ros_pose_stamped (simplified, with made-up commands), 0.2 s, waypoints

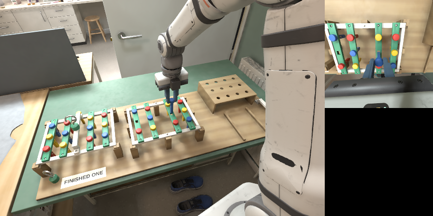R 531 -42 185, -1 0 -100, -17 -99 0, 21. Base. Camera 104 221 632, 63 -33 -70, -49 -87 -3
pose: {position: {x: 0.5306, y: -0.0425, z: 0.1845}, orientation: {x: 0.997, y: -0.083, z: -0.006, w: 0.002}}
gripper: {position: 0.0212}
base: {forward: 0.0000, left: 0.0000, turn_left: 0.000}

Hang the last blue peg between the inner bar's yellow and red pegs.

pose: {position: {x: 0.5305, y: -0.0429, z: 0.1787}, orientation: {x: 0.997, y: -0.083, z: -0.006, w: 0.002}}
gripper: {position: 0.0163}
base: {forward: 0.0001, left: 0.0000, turn_left: 0.000}
